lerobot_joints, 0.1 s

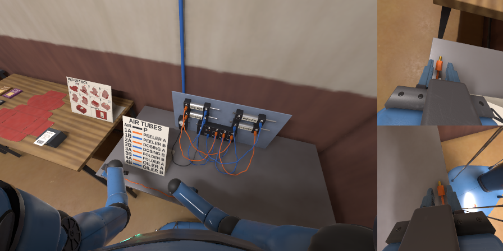R joints -51 9 62 -14 -106 158, 279 -53 795, -18 -59 -79, -96 29 0, 31. L joints 31 9 61 -36 -47 64, 441 546 795, 15 60 -79, 97 -25 0, 31. Torso joints 802. Base. Camera 106 3 1722, 62 3 -78, 4 -100 0
{"right_j1.pos": -51.0, "right_j2.pos": 8.8, "right_j3.pos": 61.7, "right_j4.pos": -14.1, "right_j5.pos": -105.8, "right_j6.pos": 158.3, "right_grip.pos": 33, "left_j1.pos": 31.1, "left_j2.pos": 9.4, "left_j3.pos": 60.7, "left_j4.pos": -36.1, "left_j5.pos": -47.1, "left_j6.pos": 64.2, "left_grip.pos": 33, "t1.pos": 801.7, "forward.pos": 0.0, "left.pos": 0.0, "turn_left.pos": 0.0}

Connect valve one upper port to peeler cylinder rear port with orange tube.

{"right_j1.pos": -51.3, "right_j2.pos": 10.7, "right_j3.pos": 55.5, "right_j4.pos": -14.7, "right_j5.pos": -102.7, "right_j6.pos": 158.4, "right_grip.pos": 33, "left_j1.pos": 30.5, "left_j2.pos": 10.6, "left_j3.pos": 55.2, "left_j4.pos": -41.6, "left_j5.pos": -43.0, "left_j6.pos": 70.0, "left_grip.pos": 33, "t1.pos": 801.7, "forward.pos": 0.0, "left.pos": 0.0, "turn_left.pos": 0.0}
